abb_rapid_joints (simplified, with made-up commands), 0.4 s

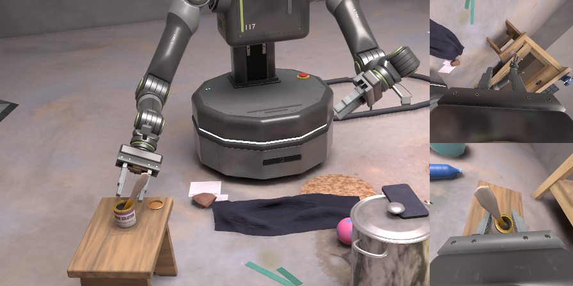R joints 28 33 68 7 -47 2, 708 -527 325, 75 -37 -55, -17 -91 38, 45. L joints 49 10 68 69 -92 64, 654 44 445, 8 -85 -52, 61 -37 70, 40. Torso joints 157. Camera 2053 -522 1121, -88 14 -45, 19 98 -7
T_ROB_R: MoveAbsJ [28.4,33.4,67.9,6.9,-46.5,2.3], v10, fine, tool0;
T_ROB_R: g_MoveTo 44.8;
T_ROB_L: MoveAbsJ [48.6,9.8,68.4,68.6,-91.8,64.0], v10, fine, tool0;
T_ROB_L: g_MoveTo 39.8;
Set_torso [157.4];

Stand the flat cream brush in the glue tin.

T_ROB_R: MoveAbsJ [24.7,34.5,77.4,7.0,-52.3,4.3], v100, fine, tool0;
